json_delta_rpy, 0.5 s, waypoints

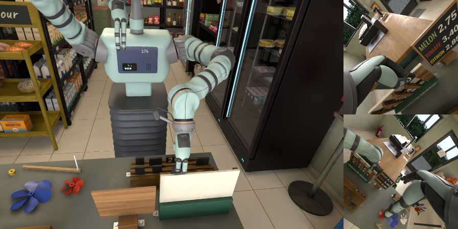R 404 -41 540, 0 0 -100, 100 0 0, 81, tips 13 -10 103, 18 89 104, 3 90 105. L 631 116 234, -15 0 -99, -99 -1 15, 6, tips 13 -31 104, 18 -49 105, 4 -49 105. Base. Camera 1074 8 701, -83 14 -53, 14 99 5

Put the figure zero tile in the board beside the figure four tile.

{"right": {"position": {"x": -0.6, "y": 0.1, "z": 0.2}}, "left": {"position": {"x": 8.1, "y": 0.3, "z": -11.4}, "rotation": {"roll": 0.3, "pitch": -3.0, "yaw": -0.1}, "grip": 0.15, "thumb": {"thumb_x": -0.1, "thumb_y": 3.1, "thumb_z": 0.4}, "index": {"index_x": 0.0, "index_y": -3.7, "index_z": 0.2}, "middle": {"middle_x": 0.0, "middle_y": -3.8, "middle_z": 0.1}}, "base": {"forward": 0.2, "left": 0.0, "turn_left": 0.0}}
